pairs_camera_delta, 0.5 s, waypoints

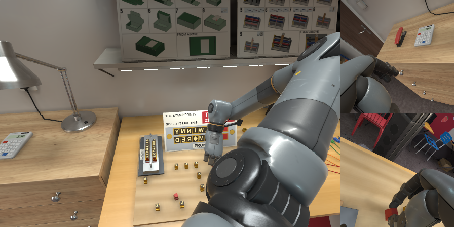R 179 202 650, 0 79 61, -28 59 -76, 0, tips 15 35 123, 24 58 125, 6 44 69, -13 41 62. L -534 199 253, 0 79 61, 78 38 -50, 96, tips 17 13 122, 29 -106 123, 6 -107 125, -18 -107 121. Base. Head -51 38. Camera 1495, 0 -79 -61

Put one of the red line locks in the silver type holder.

R: position x=-98 y=-29 z=-16 rotation rx=-0.1 ry=-25.8 rz=-20.3 thumb thumb_x=+3 thumb_y=+12 thumb_z=-3 index index_x=-1 index_y=-12 index_z=-4 middle middle_x=+0 middle_y=+0 middle_z=-5 ring ring_x=+0 ring_y=+1 ring_z=-4 | L: position x=+0 y=+0 z=+0 | base forward=+0 left=+0 turn_left=+0.0 | head pan=+0.2 tilt=+0.0
